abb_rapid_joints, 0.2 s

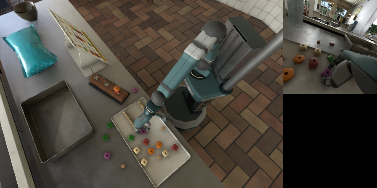R joints -31 18 109 11 31, 547 325 20, -4 34 -94, 99 11 0, 17, tips 15 23 125, 15 67 126, 6 43 74. Torso joints 504. Camera 583 477 810, -9 -43 -90, -97 23 -1
MoveAbsJ [-30.8,18.4,109.2,11.1,31.0], vmax, fine, tool0;
g_MoveTo 17.2;
Set_thumb [15.2,23.0,124.6];
Set_index [14.9,67.2,126.3];
Set_middle [6.0,43.1,74.3];
Set_torso [504.5];

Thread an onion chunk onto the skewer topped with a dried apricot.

g_MoveTo 2.2;
Set_thumb [15.3,26.0,124.4];
Set_index [15.9,60.7,124.3];
Set_middle [6.0,43.2,73.4];
